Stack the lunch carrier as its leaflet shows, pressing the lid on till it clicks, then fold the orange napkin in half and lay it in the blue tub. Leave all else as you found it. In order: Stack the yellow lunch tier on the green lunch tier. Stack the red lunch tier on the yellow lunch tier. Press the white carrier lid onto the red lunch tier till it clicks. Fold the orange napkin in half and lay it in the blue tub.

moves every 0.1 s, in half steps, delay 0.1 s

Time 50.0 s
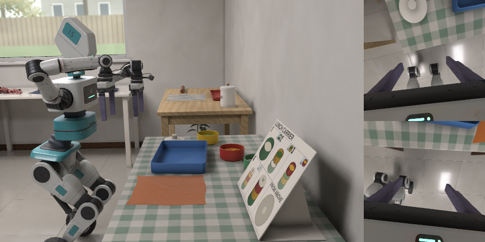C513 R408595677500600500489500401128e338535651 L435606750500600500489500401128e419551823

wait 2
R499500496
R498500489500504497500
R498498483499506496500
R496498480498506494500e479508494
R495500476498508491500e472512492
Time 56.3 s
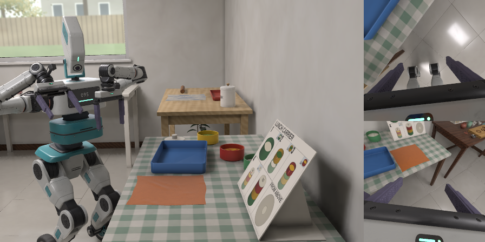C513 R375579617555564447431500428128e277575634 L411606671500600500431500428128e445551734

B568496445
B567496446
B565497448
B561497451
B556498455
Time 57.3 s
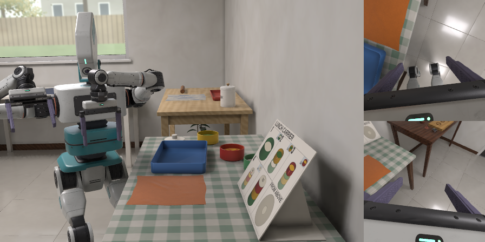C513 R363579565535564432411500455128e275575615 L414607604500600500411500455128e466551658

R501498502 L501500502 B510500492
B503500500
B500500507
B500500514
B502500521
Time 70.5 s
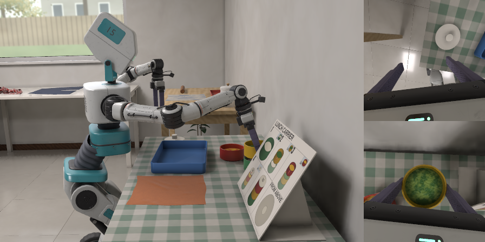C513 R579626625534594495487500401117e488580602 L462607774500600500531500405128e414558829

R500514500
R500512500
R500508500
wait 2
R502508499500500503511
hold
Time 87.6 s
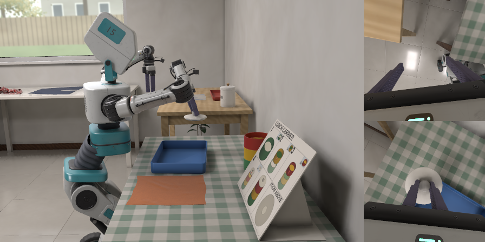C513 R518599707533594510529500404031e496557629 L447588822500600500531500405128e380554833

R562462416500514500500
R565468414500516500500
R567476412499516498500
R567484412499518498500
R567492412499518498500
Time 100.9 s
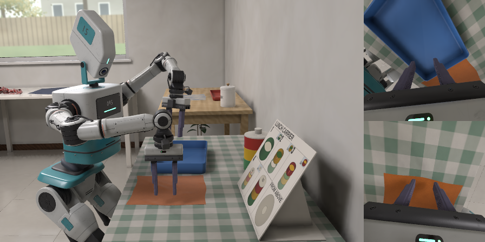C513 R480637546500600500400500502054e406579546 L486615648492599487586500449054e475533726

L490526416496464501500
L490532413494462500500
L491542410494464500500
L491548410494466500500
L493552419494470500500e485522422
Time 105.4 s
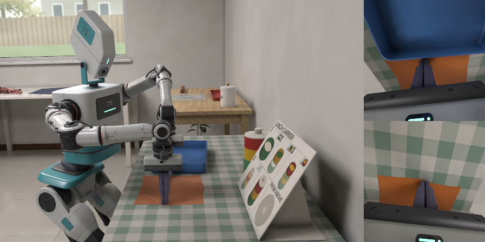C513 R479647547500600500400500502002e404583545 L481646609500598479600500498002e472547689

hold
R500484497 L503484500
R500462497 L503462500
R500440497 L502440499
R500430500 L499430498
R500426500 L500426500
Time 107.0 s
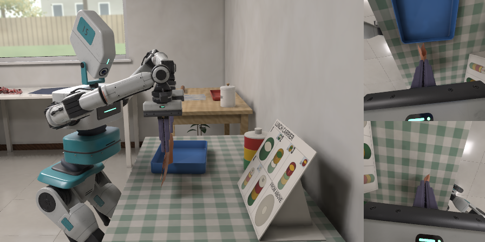C513 R483597556504600501400504504002e410555553 L485597618504598480600496498002e465526707

R537482598502502487500 L540482598504500489500
R536492599504502486500 L541490599505500488500e496480583
R536494599504502486500 L543496601505500488500e490484580
R536496599505504488500 L541498599505500488500e490490580
R537500600505504488500 L541500599505500488500e490496580
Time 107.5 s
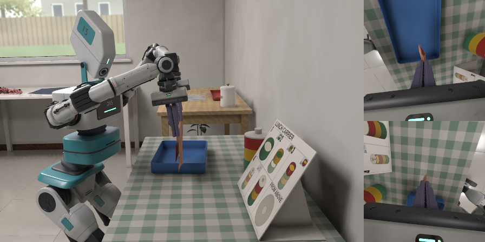C513 R493593583516599503401516506002e417553559 L497593645515597482599484497002e464521731

R536502599504502486500 L541502599505500488500e499510584
R537502598504502486500 L541502599505502488500e504524587
R539502599504504486500 L541504599505502488500e505536588
R536506599504504486500 L541508599505500488500e501542587
R535512594502502487500 L542514596504500489500e500550582
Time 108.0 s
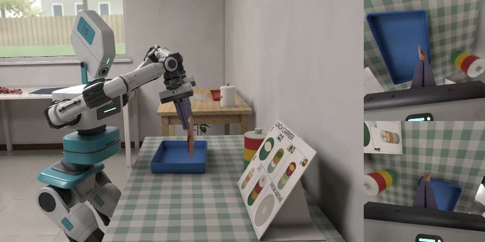C513 R503594611528596505404527510002e425551569 L508594672526595485596473495002e464529755

R532516589502502490500 L539516591504500489500e499552575
R528518571502502493500 L531518572
R520516547503502495500 L518516548505500496500
R510510521 L510510523503500497500
hold
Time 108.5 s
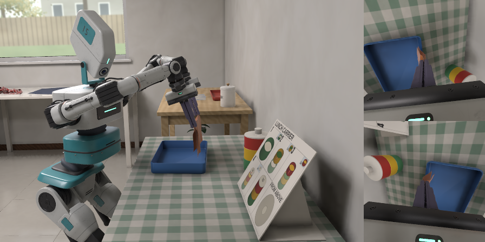C513 R510598630534594507407533513002e432552577 L516598691533594487594466494002e463538769

R500500500
hold
hold
R502524499 L501524502
R503548500 L503546500
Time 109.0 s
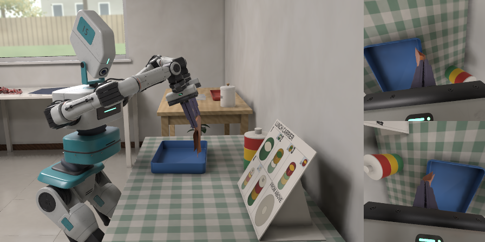C513 R510598630535593507407534513002e432553577 L516598692533593487594466494002e464539769

R502560499 L501558502e515532508
R494558500 L496558501e515536511
R480552501500500503500 L481554503500500503500e508526512
R467548502 L466548503501500504500e502516511
R457542503500500506500 L456544504501500504500e498512513
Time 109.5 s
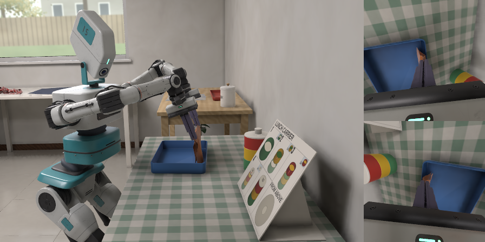C513 R508614630534594507406533513002e432560573 L514614692532594487594467494002e466546771

R452540502501498507500 L451542505501500507500
R450540504501498507500 L451540505501500507500e503526516
R453542504501500507500 L453540504501500507500e506530513
R456542504499500508500 L454542505501500507500e504522510
R456542504499500508500 L456544504501502507500e501514507
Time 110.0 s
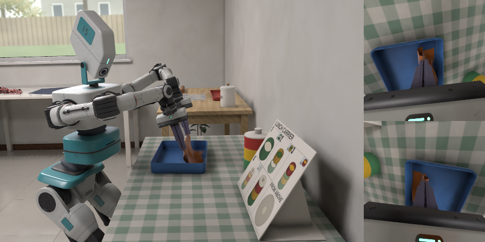C513 R495625631528596508405527512002e429564567 L501625693526596488596473494002e467552775

R454544503501500507500 L456544504501502507500
R456546504501498507500 L457544506501500507500
R459546504501498507500 L457546506502500509500e510528505
R460544503501500507500 L459546504502502509500e511532506
R462542502501500507500 L463542503501502507500e507522505
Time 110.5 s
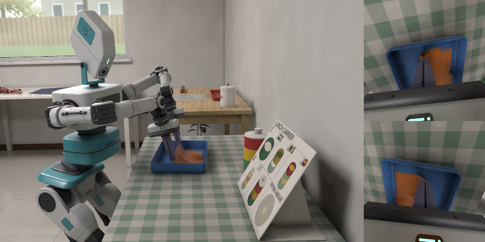C513 R483638633522597508403521511002e427569564 L489638694519597488598480493002e469558776

R467534502500500506500 L470536502500500506500e504512502
R483520502 L483520502
R494506500500500503500 L494506502
hold
L500500500
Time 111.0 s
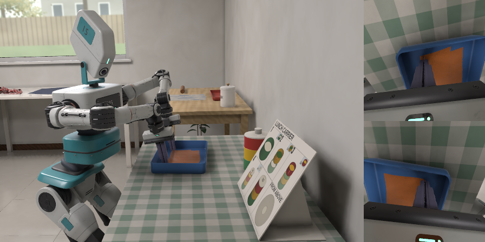C513 R477644633518598509402517511002e427571563 L484644695516598488598483493002e469560776

R502500499500500500518 L500500500500500500518
hold
hold
R500500500
hold
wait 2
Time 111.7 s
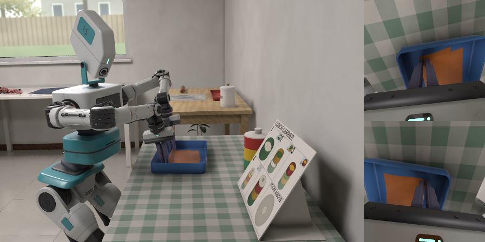C513 R478644633518598509402517511020e427571563 L484644695516598488598483493020e469560776

hold
R500496500 L500496500
R496478501 L497478500
R493458501 L492458499
R490448501 L490448501
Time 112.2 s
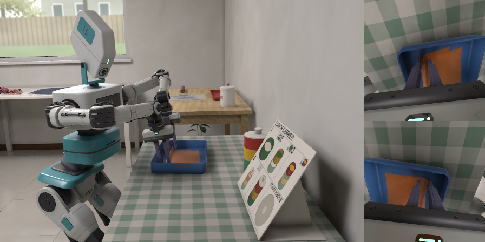C513 R477640633518598509402517511020e427570563 L483640695516598488598483493020e468559776

R490444501 L490444501
R489434502 L490434501
R486424502 L487424501e483470504
R483412502e487450503 L483412502e480464501
R483400502500500500540 L482400500500500500540e480464499
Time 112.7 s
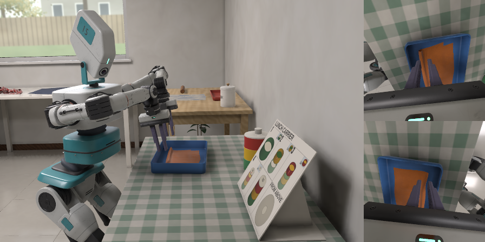C513 R474622633518598509402517511020e424562563 L480622695517598488598482493020e464554778

R483394502 L483396502e482466497
R483400502 L483400502e483464493
R486420502 L484420500
R490444501 L490444501
R496472501 L496472501
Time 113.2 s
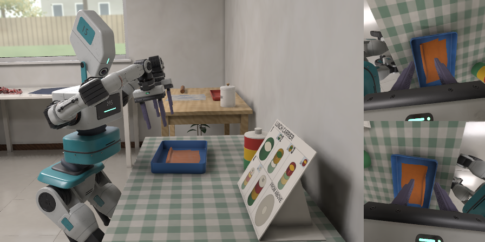C513 R469595634518598509402517511060e420547565 L475595696517598488598482493060e459544778

hold
hold
hold
hold
R511522501500498503460 L511524498503500503460
R524548500498498507460 L521548497502500506460
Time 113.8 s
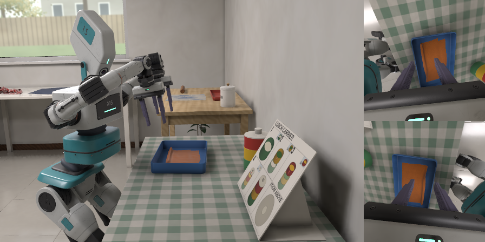C513 R470596634518598509402517511060e421548565 L476596696516598488598483493060e460544777

R537570500498498510460 L531568496502500509460
R541580501498496510460 L536580495504498510462e524520487
R542586503498496510500 L539586493504498510500e527518482
R544588502498498510500 L540586494504500510500e528522481
R544588502498498510500 L539588496504500510500
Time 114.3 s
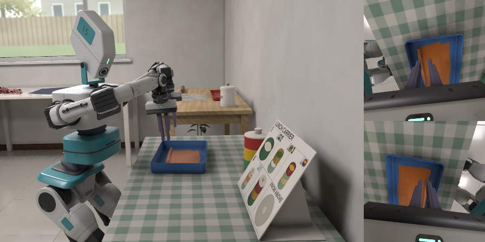C513 R481618634507599507401507508012e430559571 L485618694506600492600494493012e467550773

R541586501498498510500 L536586495504498510500
R533574501498498507500 L527574495502498506500
R523564502498498504500 L519564497501500504500
R511554501 L510554499
R504548499 L504548499e509510492
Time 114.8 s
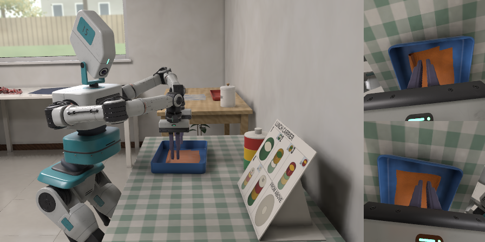C513 R488638635500600505400500506012e436569577 L492638693499600495600500494012e474557768

R502536499500500500500 L502536499
R500526500 L500526500
R500522500 L498522501
R500518500 L500518500
R500510500 L500510500
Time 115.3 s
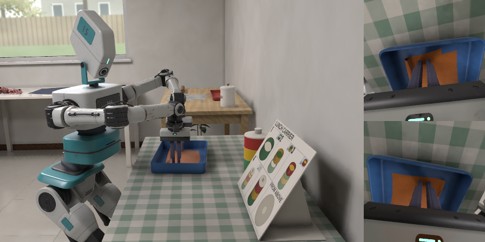C513 R489645634500600505400500506012e437573577 L492645693500600495600500494012e475558767

hold
hold
R491504502 L491504502
R481502503 L484502503
R479502503 L479502503
R481502503 L479502503
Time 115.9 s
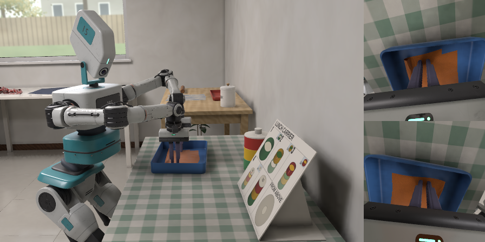C513 R486645635500600505400500506012e436573575 L490645694500600494600500494012e474558768

R487502503 L486502502
L494502502
R499502498
hold
R502502499 L501502502
R510502499 L510502499
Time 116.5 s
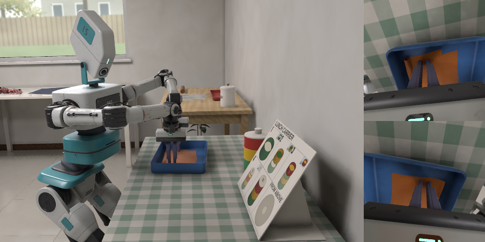C513 R484645635500600505400500506012e435573575 L488645694500600494600500494012e474559769

R520502499 L520502499
R526502496 L524502497
R526502496 L526502499
R524502497 L526502499
R523500499 L523502499
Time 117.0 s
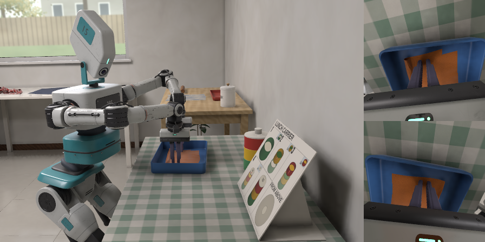C513 R490645634500600505400500506012e437573578 L493645693500600494600500494012e475559767

R514496501 L514498498
R504494502 L504494499
R494494500 L494494500
R489498499 L490498501
R487500501 L489500502
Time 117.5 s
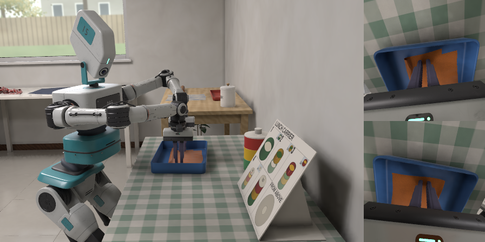C513 R491644634500600505400500506012e437573578 L495645693500600495600500494012e475559767

R489502502 L487502501
R486502502 L486502502
R486504502 L486502502e497492500
R487502501 L487502501
R487502501 L487502501
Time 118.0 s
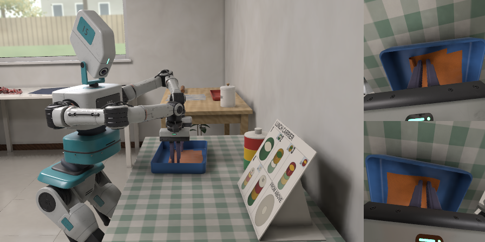C513 R488645635500600505400500506012e436573576 L491645694500600494600500494012e475558768

L493502501
hold
hold
R508488501 L507488499
R518478500500500500540 L518478500500500500540
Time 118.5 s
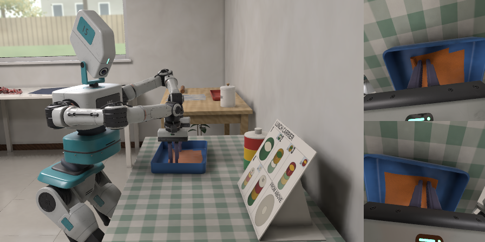C513 R486645635500600505400500506012e436573576 L490645694500600495600500494012e474558768

R531480499500500500540 L533480501500500500540
R541490501500500500540 L543490500501500502540
R548498503500502500540 L550498499501500502540
R548502503498502501540 L551500501500500500540
R541504501498500501540 L544504502500502500537
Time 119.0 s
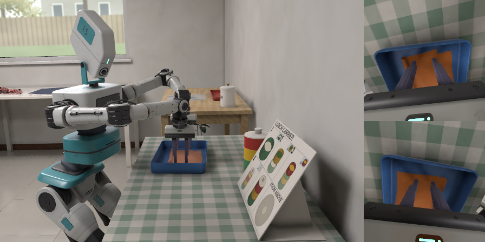C513 R495641635500600506400499507048e439572582 L499641694499600495600501494055e475558766

R533508501500500500525 L534508502
R520512499 L518512500
R508514501 L507516499
R501510502
R500504500
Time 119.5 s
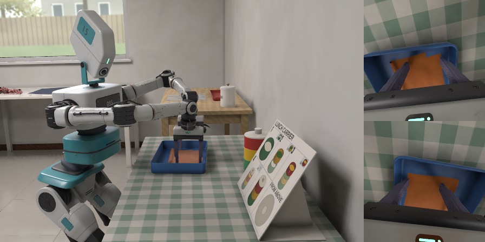C513 R503644636499600505400498507092e442574589 L507644694499600495600501493092e478559764

hold
hold
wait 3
R500498500
hold
hold
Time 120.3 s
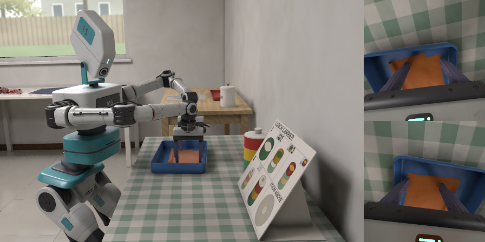C513 R502644635499600505400499507092e442574588 L507644694499600495600501493092e477559764

hold
R498506501 L498506501
R498510501 L497510500
R500510500 L497510500
R500506500500500500492 L498506501500500500491
R497506500 L498506501
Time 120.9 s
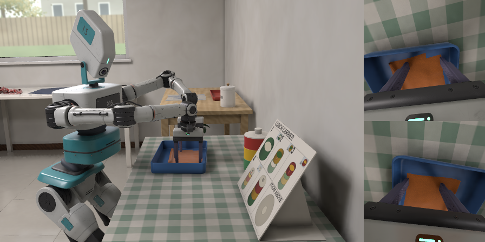C513 R502645636499600505400499507092e442575588 L506645694499600495600501493092e478560764

R494504500500500500490 L496506501498500501490
R493504501500500500492 L491506502
R491504502501500502490 L489506502500500500490
R490504501501500502492 L489506502501500502490
R489504502500500500490 L489506502501500502490
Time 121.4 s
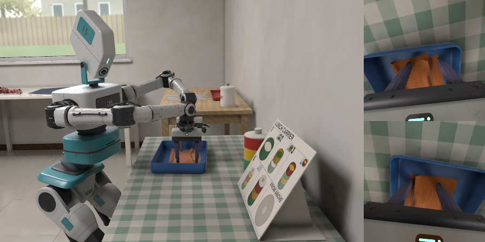C513 R500645636500600506400499507068e441575586 L505645694499600495600501493072e477560765

R489504502 L487506501500500500490
R490504501500500500490 L489506502500500500490
R490504501 L489506502500500500490e497496503
R490504501 L490506501500500500490e497494503
L493506501
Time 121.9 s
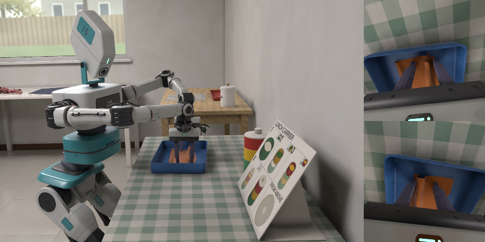C513 R498645636500600505400500507051e440574584 L502645694499600495600501493047e476559766

hold
hold
R498504501501500502540 L498508501500500500540
R498504501501500502540 L498508501500500500540
R500504500500500500540 L498508501501500502540
R501504502500500500527 L498508501501500502540
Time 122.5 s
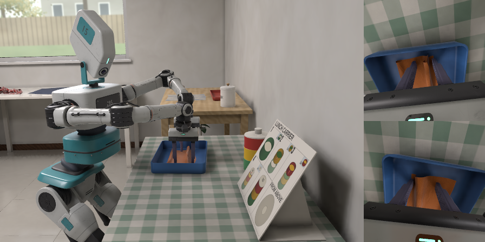C513 R497645636500600505400499507087e440574584 L502645694499600495600501493065e476559765

L497506500500500500528
hold
L498506501
hold
hold
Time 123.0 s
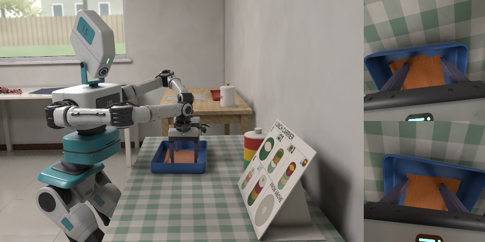C513 R497645636500600505400499507093e440574584 L502645694499600495600501493093e476559765

R498496501 L498498501
R503488500500500500490 L501490502500500500490
R516484500500500500490 L514486498500500500490
R527488498500500500460 L526488496500500500460
R531498496500500500460 L531496496500500500463
R531502496500500500460 L531502496
